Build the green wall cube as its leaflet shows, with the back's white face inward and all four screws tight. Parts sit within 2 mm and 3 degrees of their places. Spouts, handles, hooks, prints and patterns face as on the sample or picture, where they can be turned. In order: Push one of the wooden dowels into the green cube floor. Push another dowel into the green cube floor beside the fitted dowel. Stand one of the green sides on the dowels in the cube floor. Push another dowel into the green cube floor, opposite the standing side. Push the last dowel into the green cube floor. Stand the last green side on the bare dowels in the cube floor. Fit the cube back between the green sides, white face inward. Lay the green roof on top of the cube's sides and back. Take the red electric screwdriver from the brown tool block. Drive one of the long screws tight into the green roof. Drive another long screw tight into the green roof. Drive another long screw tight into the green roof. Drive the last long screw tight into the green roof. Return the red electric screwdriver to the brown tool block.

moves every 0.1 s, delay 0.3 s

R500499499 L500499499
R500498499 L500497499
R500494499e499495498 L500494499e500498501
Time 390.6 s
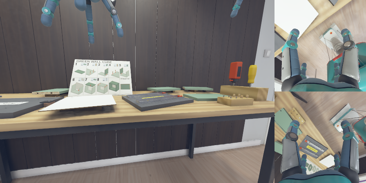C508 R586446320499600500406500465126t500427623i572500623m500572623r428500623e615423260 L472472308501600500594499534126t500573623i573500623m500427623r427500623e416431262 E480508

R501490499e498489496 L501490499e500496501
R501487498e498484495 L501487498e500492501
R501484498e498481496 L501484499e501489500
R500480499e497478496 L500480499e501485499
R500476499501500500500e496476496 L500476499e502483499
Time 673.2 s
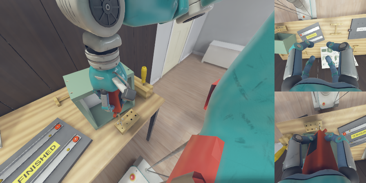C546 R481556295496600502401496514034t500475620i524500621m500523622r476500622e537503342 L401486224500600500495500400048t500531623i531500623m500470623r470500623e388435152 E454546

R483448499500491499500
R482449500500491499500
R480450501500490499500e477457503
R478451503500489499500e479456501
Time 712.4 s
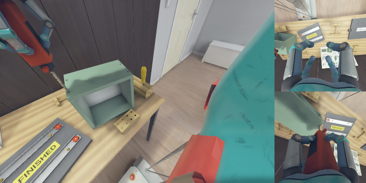C546 R440519302494600500413494451034t500476620i524500620m500523622r476500621e507475337 L401486224500600500495500400048t500531623i531500623m500470623r470500623e388435153 E454546

R501517502
hold
R501512502
R502506502499501499500
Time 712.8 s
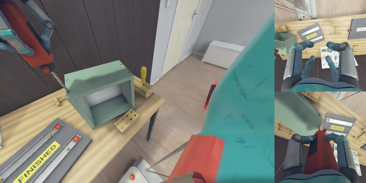C546 R441519302494600500413494451034t500476620i524500620m500523622r476500621e507475337 L401486224500600500495500400048t500531623i531500623m500470623r470500623e388435153 E454546

R502500502
R502493501
R503483502
R505474503500503501500
R511473511500508500500
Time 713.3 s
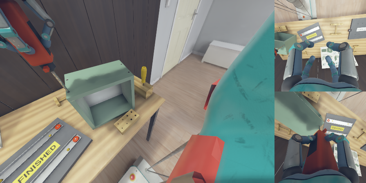C546 R441519302495600499413495450034t500475620i524500620m500523622r476500622e508475337 L401486224500600500495500400048t500531623i531500623m500470623r470500623e388435152 E454546

R518475522500514500500
R524479533500517500500
R529484539500517500500
R531488541500516500500
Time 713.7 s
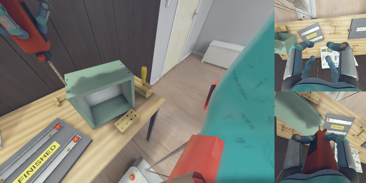C546 R444511305495600499411495456034t500475620i524500621m500523622r476500622e510471339 L401486224500600500495500400048t500531623i531500623m500470623r470500623e388435152 E454546

R532491541500515499500
R532496541500514499500
R532501542500513500500
R532506541500513500500
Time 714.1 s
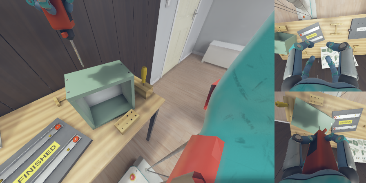C546 R455505321494600500402495479034t500475620i524500621m500523622r476500622e524468346 L401486224500600500495500400048t500531623i531500623m500470623r470500623e388435152 E454546

R531510540500512499500
R530516539501512499500e535501504
R528521537501512500500
R527527534500512500500
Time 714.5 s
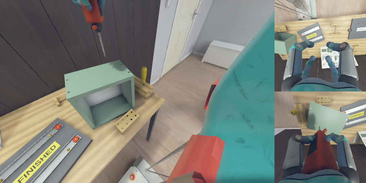C546 R468505339495600501400495499034t500475620i524500621m500523622r476500622e541468351 L401486224500600500495500400048t500531623i531500623m500470623r470500623e388435152 E454546

R525531531500511500500
R523537527500511500500
R520540524500510500500
R516540519501509499500
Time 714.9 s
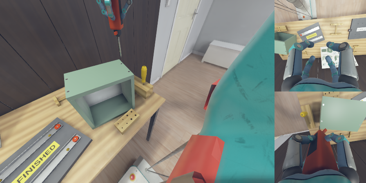C546 R480514356496600502402496517034t500475620i524500621m500523622r476500622e554470352 L401485224500600500495500400048t500531623i531500623m500470623r470500623e389435152 E454546

R513539515501508499500
R510537511500507500500
R509537509500506500500
R508536508500506500500
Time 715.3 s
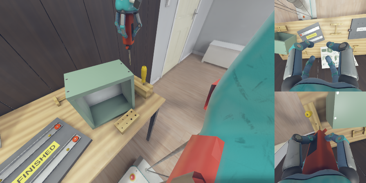C546 R488532367497600502405496532034t500475620i524500621m500523622r476500622e561476351 L401485224500600500495500400048t500531623i531500623m500470623r470500623e388435152 E454546

R508535507500506500500
R505524504501504500500
R502508501
hold
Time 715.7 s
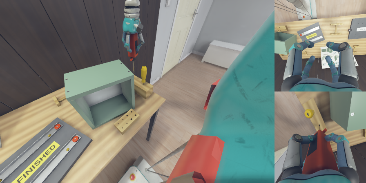C546 R492549371497600502409497541034t500475620i524500621m500523622r476500622e562484350 L401485224500600500495500400048t500531623i531500623m500470623r470500623e388435152 E454546

hold
R501497499
hold
hold
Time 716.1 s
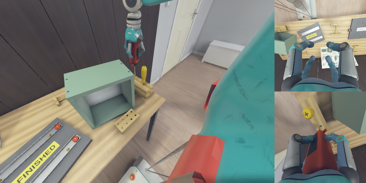C546 R493556373498600503410496544034t500475620i524500621m500523622r476500622e562487349 L401485224500600500495500400048t500531623i531500623m500470623r470500623e388435152 E454546

hold
Rt500540469i452500450
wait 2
R497501500500500501500
R494506501
R495508501501500501500
R498507500
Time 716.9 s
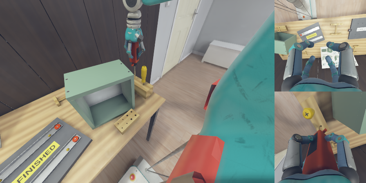C546 R493556373497600503410496544034t500475620i524500620m500523622r476500622e562487349 L401485224500600500495500400048t500531623i531500623m500470623r470500623e388435152 E454546

R500507499
R501509499
R501513499
R501518499
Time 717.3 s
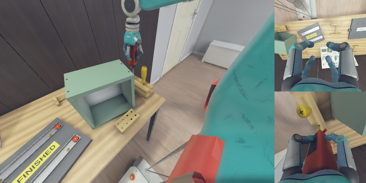C546 R491560373496600504410495544034t500475620i524500620m500523622r476500622e561489349 L401485224500600500495500400048t500531623i531500623m500470623r470500623e389435152 E454546

R501520499
R501519499e494508497
R500515499e495506497
R500510499e496505498
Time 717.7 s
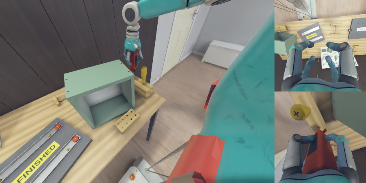C546 R491568373496600504411495544034t500475620i524500621m500523622r476500622e559493348 L401485224500600500495500400048t500531623i531500623m500470623r470500623e389435152 E454546

R501508499
R500506499
R500503499
hold
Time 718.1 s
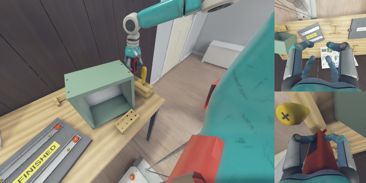C546 R491575373496600504411495544034t500475620i524500621m500523622r476500622e557497346 L401486224500600500495500400048t500531623i531500623m500470623r470500623e388435152 E454546

hold
Rt500524488i468500481m500467480r534500480
Rt500499500i499500500m500499500r501500500
R501498499i501500500m500501500r499500500
R501498500t500498500i502500500m500502500r498500500
R501498500t500497500i502500500m500502500r498500500
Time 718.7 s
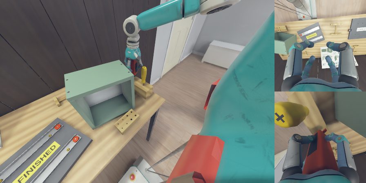C546 R491577373496600504411495544034t500475620i524500621m500523622r476500622e557498346 L401486224500600500495500400048t500531623i531500623m500470623r470500623e388435152 E454546

R500496500t500494501i506500501m500509500r493500500
R500487499t500492502i508500501m500509500r492500500
R501477499t500495502
R501469500
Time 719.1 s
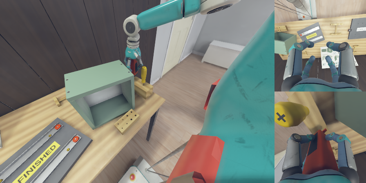C546 R491576373496600504411495544041t500472621i527500622m500527623r472500623e557498346 L401486224500600500495500400048t500531623i531500623m500470623r470500623e388435152 E454546

R501466500
R500465499
R500464500
R501460500t500499500
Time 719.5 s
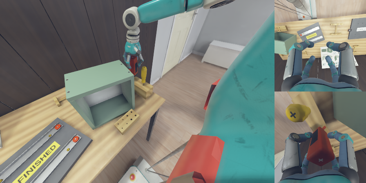C546 R491568373496600504411494544056t500465623i534500623m500535623r465500623e559494348 L401486224500600500495500400048t500531623i531500623m500470623r470500623e388435152 E454546

R501456500
R501452500
R500453499e502476504
R500469499
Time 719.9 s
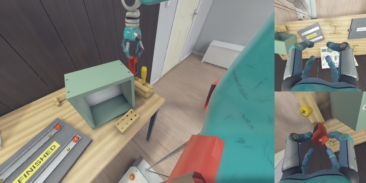C546 R491553373496600504410495544057t500465623i535500623m500535623r465500623e562486349 L401486224500600500495500400048t500531623i531500623m500470623r470500623e388435152 E454546

hold
hold
hold
hold
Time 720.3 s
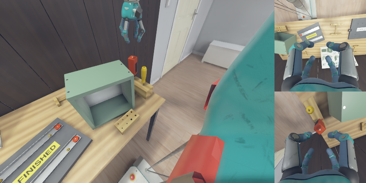C546 R491535373496600504410494544058t500464623i535500623m500535623r465500623e563477351 L401486224500600500495500400048t500531623i531500623m500470623r470500623e388435152 E454546

hold
hold
hold
hold
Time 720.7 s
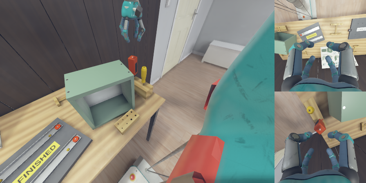C546 R491535373496600504410495544058t500464623i535500623m500535623r465500623e563477351 L401486224500600500495500400048t500531623i531500623m500470623r470500623e388435152 E454546

hold
hold
hold
hold
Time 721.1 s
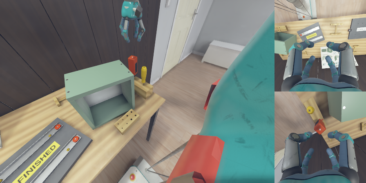C546 R491535373496600504410495544058t500464623i535500623m500535623r465500623e563478351 L401486224500600500495500400048t500531623i531500623m500470623r470500623e388435152 E454546

hold
hold
hold
hold
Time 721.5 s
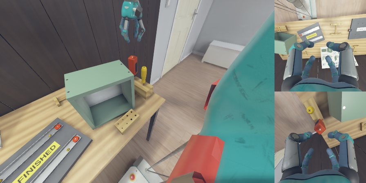C546 R491535373496600504410495544058t500464623i535500623m500535623r465500623e563478351 L401486224500600500495500400048t500531623i531500623m500470623r470500623e388435152 E454546

done
